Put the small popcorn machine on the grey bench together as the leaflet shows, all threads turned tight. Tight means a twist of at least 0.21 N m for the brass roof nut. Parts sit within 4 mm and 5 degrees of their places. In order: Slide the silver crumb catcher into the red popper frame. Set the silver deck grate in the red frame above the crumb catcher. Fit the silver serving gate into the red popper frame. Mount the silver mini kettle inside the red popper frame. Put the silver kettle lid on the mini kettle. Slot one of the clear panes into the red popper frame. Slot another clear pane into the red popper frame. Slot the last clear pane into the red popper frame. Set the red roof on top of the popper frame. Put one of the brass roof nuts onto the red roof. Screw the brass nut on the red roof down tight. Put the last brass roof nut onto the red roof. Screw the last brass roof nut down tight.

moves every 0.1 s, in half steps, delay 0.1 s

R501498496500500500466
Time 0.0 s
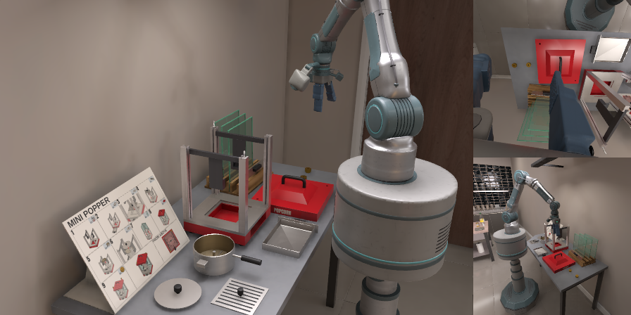C523 R584642710500600500436500423090e604520636

R500502494500496500500
R497510489500490500500
R494524479500482500500
R491536471500472500500
R488550462501462502500
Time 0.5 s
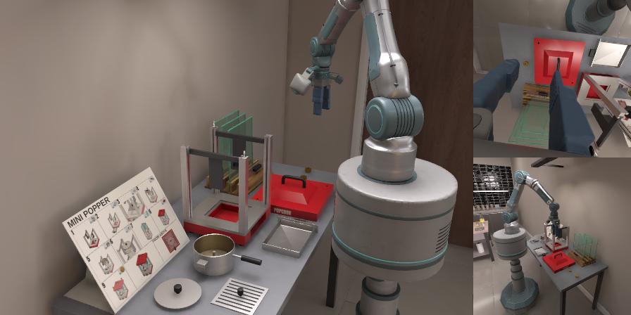C523 R583646707500600500444500417056e603520636

R484560453501454502500
R481572443502446501500
R478580435501436502500
R477586430501432502500
R475588432501432504500
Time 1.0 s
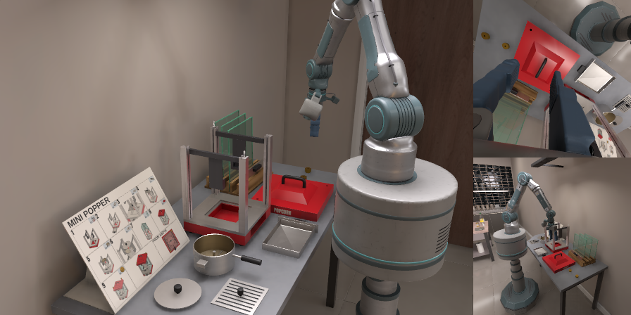C523 R578665694499600501490500401056e598523639

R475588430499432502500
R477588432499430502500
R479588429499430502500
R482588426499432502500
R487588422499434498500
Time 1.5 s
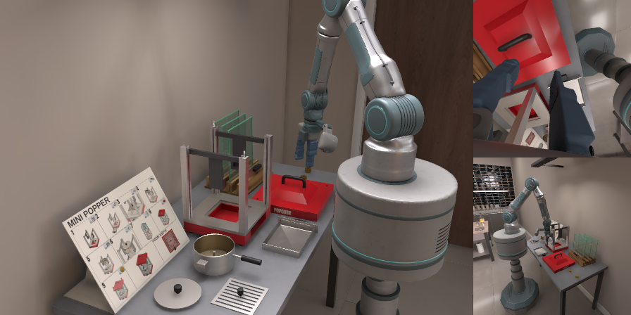C523 R572689676497600499551500414056e588533649

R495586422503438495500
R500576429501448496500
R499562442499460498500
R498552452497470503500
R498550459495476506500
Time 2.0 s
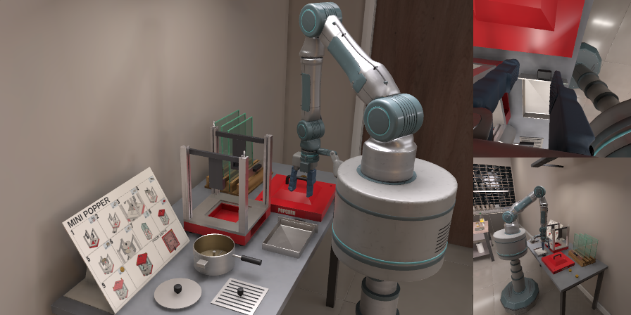C523 R570710659501600499585498447056e572549657

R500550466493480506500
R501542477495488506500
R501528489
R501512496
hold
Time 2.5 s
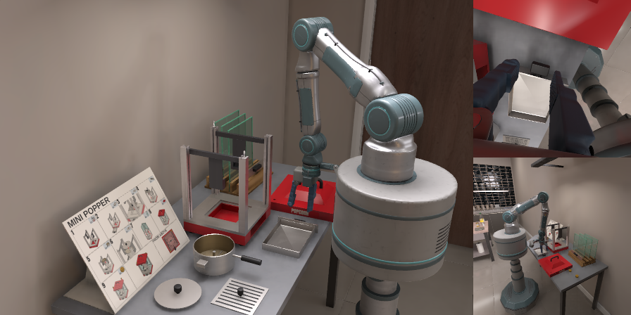C523 R570721653497600495591500458056e567561663

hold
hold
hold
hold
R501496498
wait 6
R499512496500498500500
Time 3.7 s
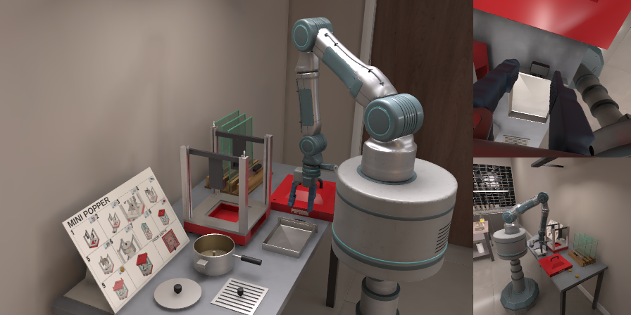C523 R570720653497600495591500458056e567562663

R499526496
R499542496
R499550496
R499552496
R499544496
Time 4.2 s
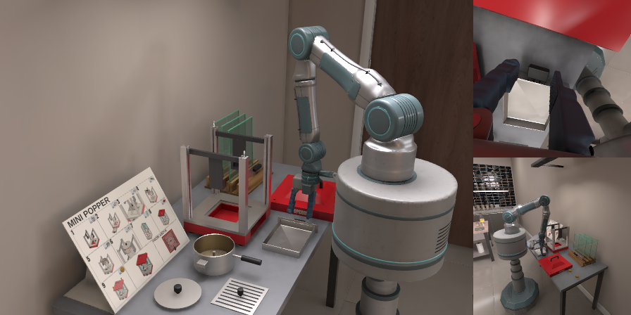C523 R569729653497600495591500458056e564570666

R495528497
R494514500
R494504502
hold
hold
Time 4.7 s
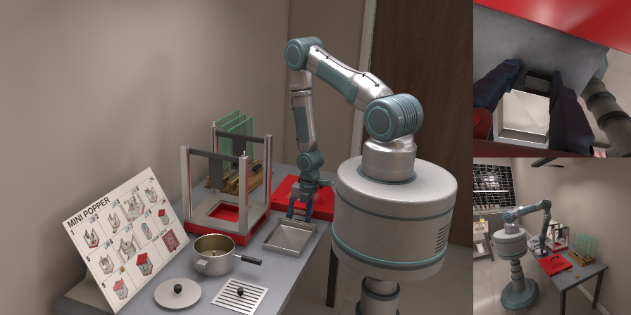C523 R568736653497600495591500458056e562578667

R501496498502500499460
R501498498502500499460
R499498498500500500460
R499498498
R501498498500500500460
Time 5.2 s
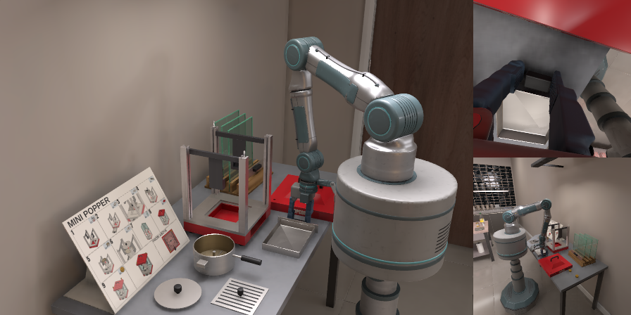C523 R568736653498600495591500458043e562578667

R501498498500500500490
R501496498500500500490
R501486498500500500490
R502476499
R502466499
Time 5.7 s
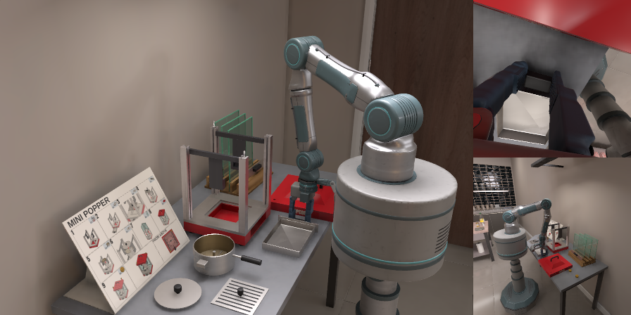C523 R568735653498600496591500458043e562577667

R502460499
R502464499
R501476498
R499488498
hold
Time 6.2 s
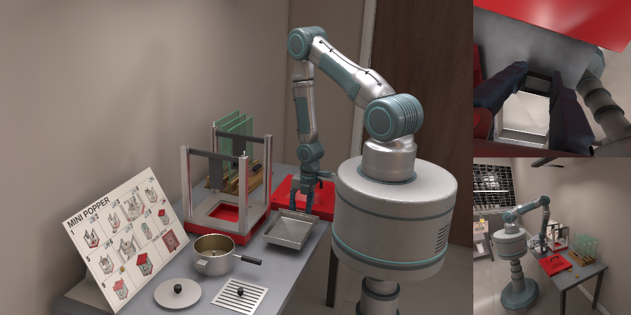C523 R568727653498600496591500458043e564569665

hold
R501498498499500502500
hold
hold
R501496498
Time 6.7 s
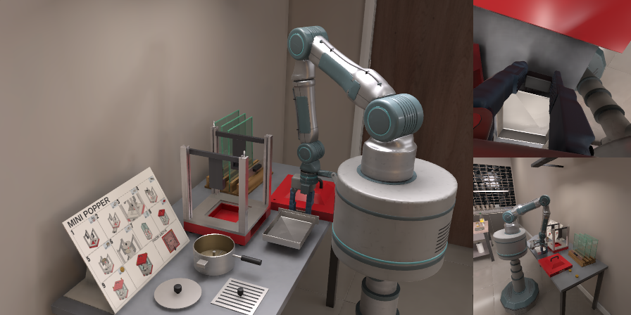C523 R568727653497600495591501458043e564569665

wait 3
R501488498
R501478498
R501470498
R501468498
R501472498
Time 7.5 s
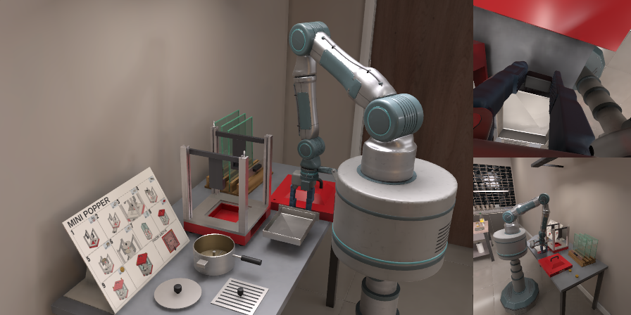C523 R568723653497600495591501458043e565565663

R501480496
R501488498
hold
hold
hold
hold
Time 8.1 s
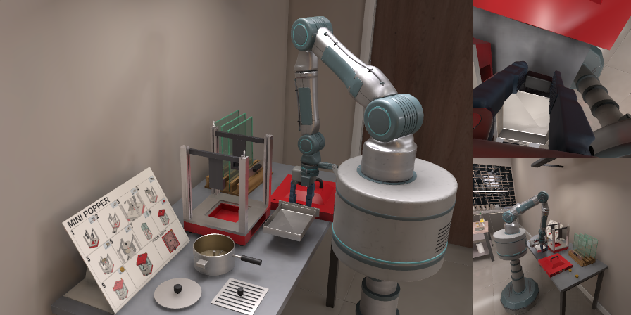C523 R568720653497600495591501458043e566561662

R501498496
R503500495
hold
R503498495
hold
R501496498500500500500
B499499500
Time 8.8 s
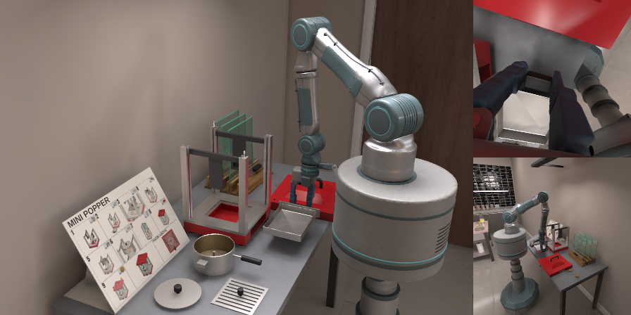C523 R568720653497600495591500458043e566561662

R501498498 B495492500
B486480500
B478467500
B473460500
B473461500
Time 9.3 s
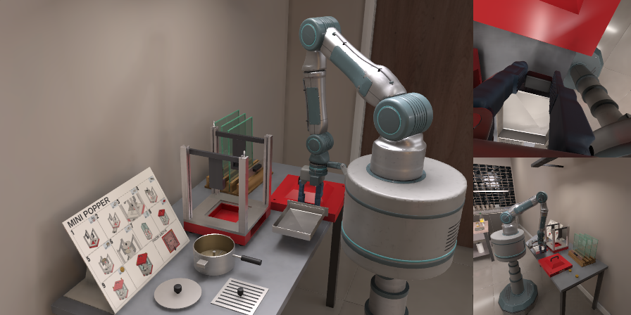C523 R579720656498600496591500458043e575561664

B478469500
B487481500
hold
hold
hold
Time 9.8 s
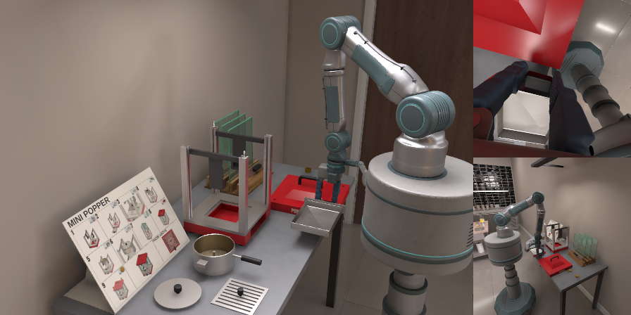C523 R593720660498600495591500458043e590561668

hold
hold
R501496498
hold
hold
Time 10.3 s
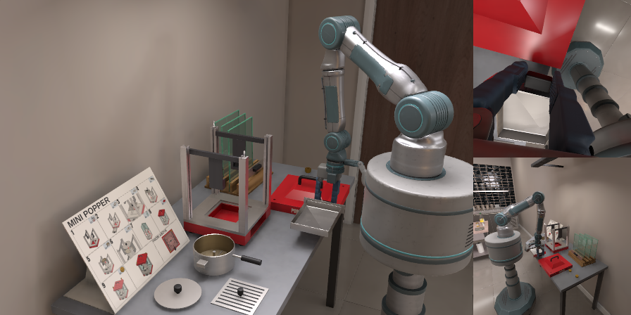C523 R592720660498600496591500458043e590561668

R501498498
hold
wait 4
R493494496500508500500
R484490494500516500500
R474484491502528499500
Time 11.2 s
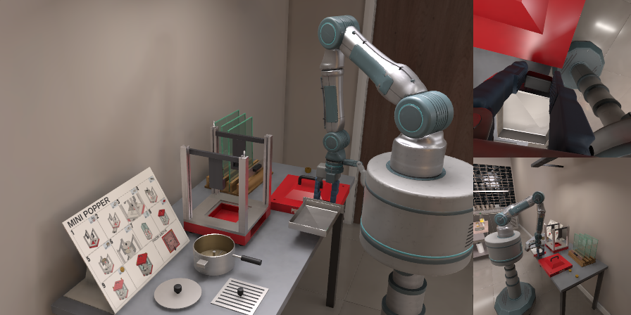C523 R591719660498600496589500455043e590561668

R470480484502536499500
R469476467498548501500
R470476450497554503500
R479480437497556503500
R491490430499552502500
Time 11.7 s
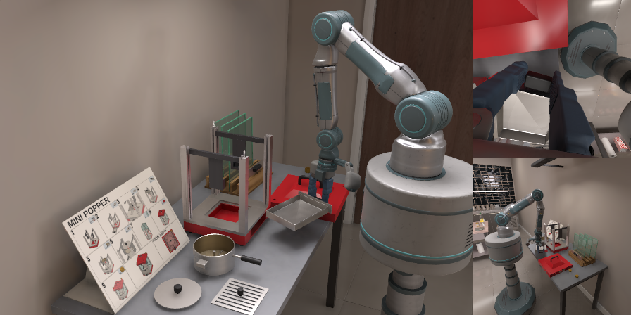C523 R583714652497600497564500423043e583556659

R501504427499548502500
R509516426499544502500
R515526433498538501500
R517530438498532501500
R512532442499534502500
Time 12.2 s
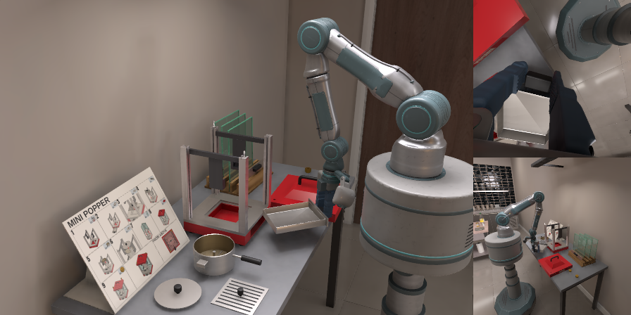C523 R584718634496600499527500404043e570560649

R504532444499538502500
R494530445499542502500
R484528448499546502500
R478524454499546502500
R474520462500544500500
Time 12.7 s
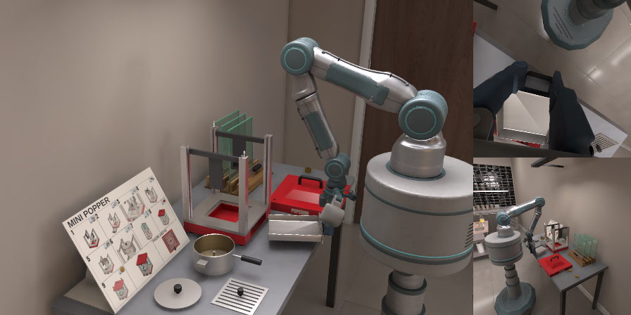C523 R583727620495600500489500401043e555574637

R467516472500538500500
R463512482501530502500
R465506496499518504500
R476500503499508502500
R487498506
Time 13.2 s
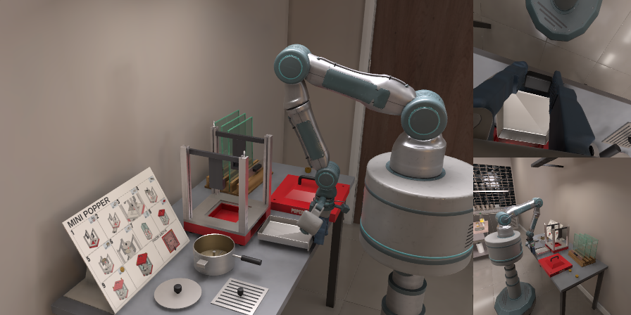C523 R574731615495600501463499407043e548577623

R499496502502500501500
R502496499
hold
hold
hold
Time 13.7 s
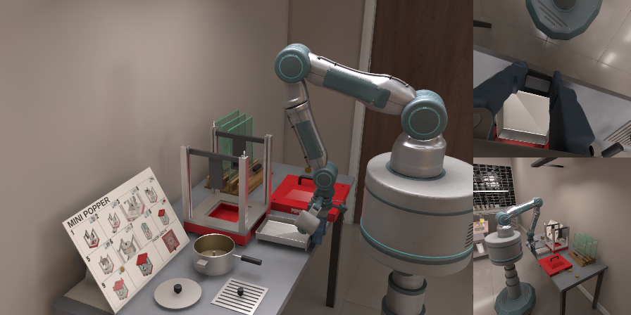C523 R573731615495600502463500407043e548576623

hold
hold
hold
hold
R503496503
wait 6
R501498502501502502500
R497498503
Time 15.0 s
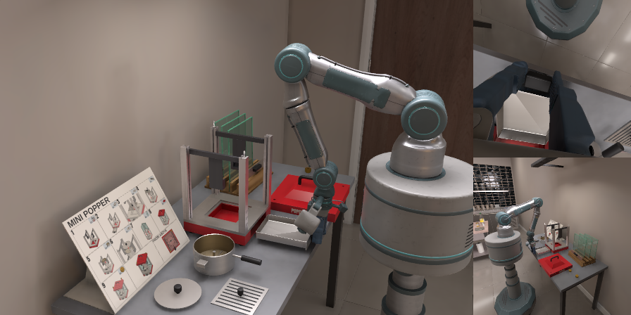C523 R573731616495600502463500407043e549576623

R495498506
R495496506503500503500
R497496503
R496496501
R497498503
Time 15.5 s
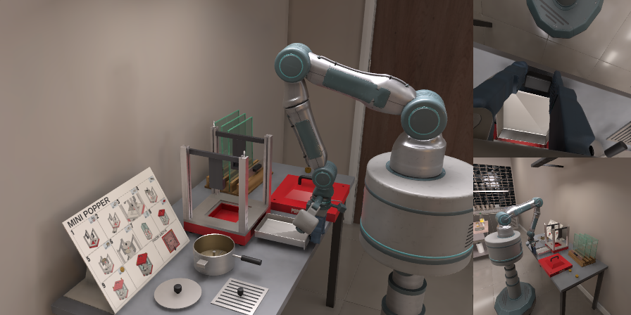C523 R572731617494600503462500408043e549576623

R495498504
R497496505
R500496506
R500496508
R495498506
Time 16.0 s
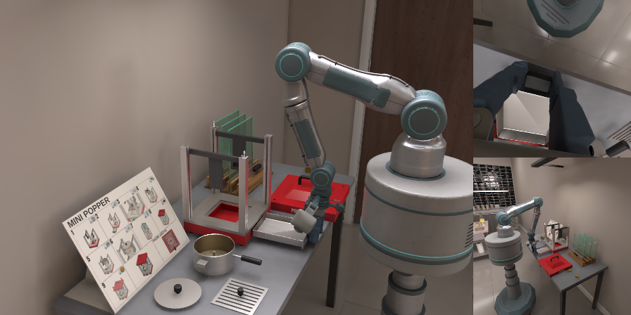C523 R570731618494600503462500408043e549576624

R493496504
R495496504
R497496503
hold
hold
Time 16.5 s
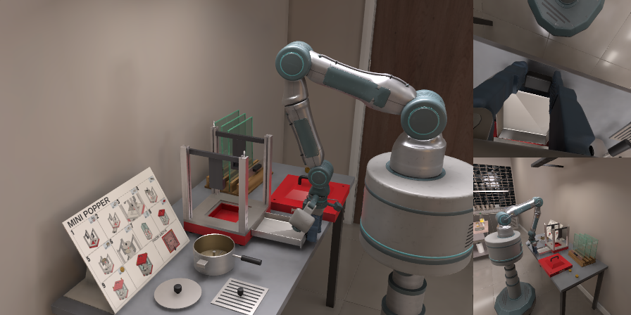C523 R569731619494600503462500408043e550575625

hold
R487498504501502502500
R473498506501504502500
R461496508501506502500
R455496511501506502500
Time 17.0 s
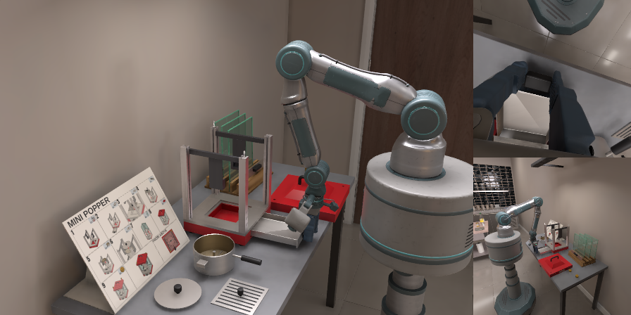C523 R565731620494600502461500408043e550574625

R449496518
R444496523501502502500
R442496528
R442496528
R447496526
